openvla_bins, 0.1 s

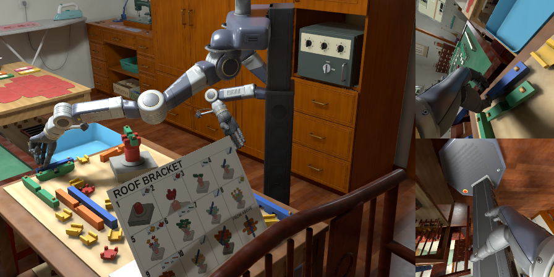R 111 -2 2112, 27 49 -83, 37 74 56, 96, tips 15 -12 123, 21 106 124, 4 106 125, -13 107 122, -28 104 102. L -598 89 1719, -24 96 17, 66 29 -70, 23, tips 15 -29 124, 24 -66 125, 6 -66 125, -10 -41 65, -22 -39 59. Base. Camera 1606, -3 -92 -40

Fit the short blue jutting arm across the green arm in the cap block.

128 128 128 128 128 128 255 128 128 128 128 128 128 128 128 128 128 128 128 128 128 128 128 131 130 128 128 128 63 128 132 129 128 126 129 128 125 129 128 129 129 128 128 129 128 128 128
